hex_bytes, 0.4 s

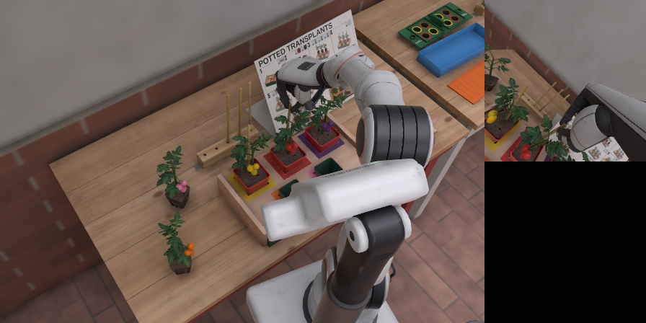R 138 1038 929, -2 99 10, -68 -9 72, 0, tips 22 52 176, 23 77 177, 9 62 94, -14 58 83, -30 58 75. Base. Camera 2119, 0 82 58, 100 0 0

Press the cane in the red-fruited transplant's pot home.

8028047DD800800800FFF7F87CC8167F78318188028117D97F38117E47FD8057F4800800800
